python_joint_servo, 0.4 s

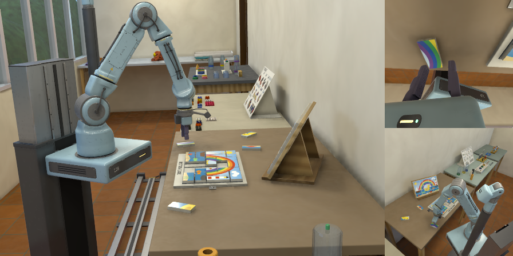R joints -54 29 -15 133 15 22 154, 333 240 51, 1 -1 -100, 67 -74 1, 41. Torso joints 539. Base. Camera 1148 -1311 532, -44 86 -25, 90 44 -4
arm.servo_j([-0.935, 0.510, -0.255, 2.329, 0.255, 0.386, 2.687])
arm.gripper.move(0.041)
torso.move(0.539)
base.move(0.000, 0.000, 0.000)

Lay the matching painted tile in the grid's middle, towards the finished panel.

arm.servo_j([-1.023, 0.546, -0.298, 2.355, 0.452, 0.350, 2.645])
